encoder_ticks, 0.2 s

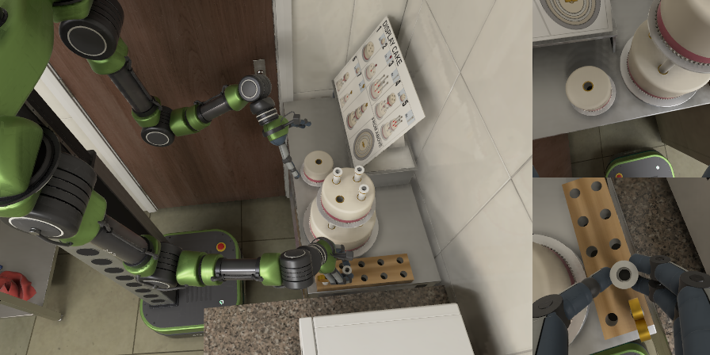R joints 9 5 99 40 -71 79, 628 -247 125, 56 -13 -82, -23 -97 0, 13, tips 0 -14 144, 12 16 146, -12 15 146. L joints -3 -1 121 47 -90 76, 549 95 230, 62 -17 -77, -26 -97 0, 126, tips 0 93 133, 12 -92 135, -12 -92 134. Torso joints 755. Base. Camera 463 -544 1164, -3 51 -86, 99 -7 -8
2153,2102,3173,2506,1238,2945,13,0,-14,144,12,16,146,-12,15,146,2010,2038,3428,2582,1029,2918,126,0,93,133,12,-92,135,-12,-92,134,755,0,0,2048

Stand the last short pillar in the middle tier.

2150,2123,3263,2484,1152,3021,0,0,2,136,12,-1,139,-12,0,140,2010,2038,3428,2582,1029,2918,126,0,93,133,12,-93,134,-12,-92,134,755,0,0,2048
